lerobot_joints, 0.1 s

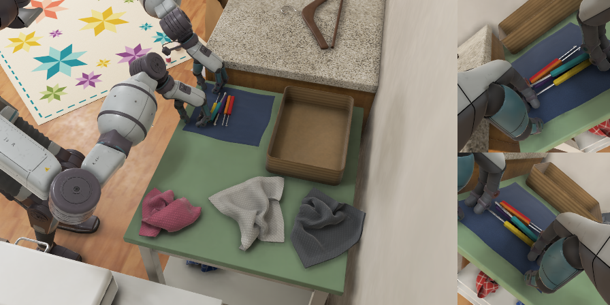R joints 91 19 -81 113 -152 92 -102, 637 143 20, 0 1 -100, 99 14 1, 20, tips 21 38 153, 30 78 155, 6 78 154. L joints 94 73 -82 123 42 -58 60, 649 313 20, 0 0 -100, -100 6 0, 20, tips 22 -38 153, 30 -78 154, 6 -78 154. Torso joints 402. Camera 1004 -855 1079, -16 63 -76, 97 23 -1
{"right_j1.pos": 91.4, "right_j2.pos": 19.0, "right_j3.pos": -81.0, "right_j4.pos": 112.7, "right_j5.pos": -152.1, "right_j6.pos": 91.9, "right_j7.pos": -102.2, "right_grip.pos": 17, "right_thumb_x.pos": 21.2, "right_thumb_y.pos": 37.7, "right_thumb_z.pos": 152.9, "right_index_x.pos": 29.7, "right_index_y.pos": 77.8, "right_index_z.pos": 154.6, "right_middle_x.pos": 5.9, "right_middle_y.pos": 78.1, "right_middle_z.pos": 154.5, "left_j1.pos": 93.6, "left_j2.pos": 72.8, "left_j3.pos": -82.1, "left_j4.pos": 123.3, "left_j5.pos": 42.2, "left_j6.pos": -57.5, "left_j7.pos": 60.3, "left_grip.pos": 17, "left_thumb_x.pos": 21.6, "left_thumb_y.pos": -37.6, "left_thumb_z.pos": 153.0, "left_index_x.pos": 30.3, "left_index_y.pos": -77.7, "left_index_z.pos": 154.3, "left_middle_x.pos": 5.9, "left_middle_y.pos": -78.1, "left_middle_z.pos": 154.3, "t1.pos": 401.9}

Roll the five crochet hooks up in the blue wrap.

{"right_j1.pos": 91.3, "right_j2.pos": 19.0, "right_j3.pos": -81.1, "right_j4.pos": 112.5, "right_j5.pos": -152.1, "right_j6.pos": 91.8, "right_j7.pos": -102.3, "right_grip.pos": 10, "right_thumb_x.pos": 22.3, "right_thumb_y.pos": 45.7, "right_thumb_z.pos": 150.9, "right_index_x.pos": 29.7, "right_index_y.pos": 72.8, "right_index_z.pos": 152.6, "right_middle_x.pos": 5.9, "right_middle_y.pos": 75.0, "right_middle_z.pos": 153.5, "left_j1.pos": 93.5, "left_j2.pos": 72.7, "left_j3.pos": -82.2, "left_j4.pos": 123.1, "left_j5.pos": 42.2, "left_j6.pos": -57.4, "left_j7.pos": 60.2, "left_grip.pos": 9, "left_thumb_x.pos": 22.5, "left_thumb_y.pos": -46.6, "left_thumb_z.pos": 150.9, "left_index_x.pos": 29.3, "left_index_y.pos": -72.7, "left_index_z.pos": 153.3, "left_middle_x.pos": 5.9, "left_middle_y.pos": -75.1, "left_middle_z.pos": 153.3, "t1.pos": 401.7}
